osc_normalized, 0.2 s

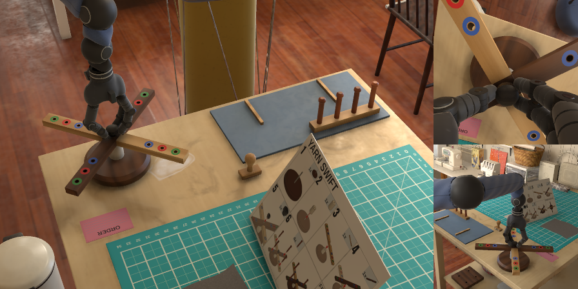R 808 -435 1037, 1 0 -100, -47 88 0, 23, tips 0 -24 176, 15 21 177, -15 22 178. Base. Camera 2104 -316 2163, -72 9 -69, 15 99 -2

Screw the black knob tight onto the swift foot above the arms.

[0.000, 0.000, 0.000, 0.001, 0.001, -0.017, 0.88, 0.000, -0.097, 0.037, 0.000, 0.069, 0.022, 0.000, 0.073, 0.025, 0.000, 0.000, 0.000]
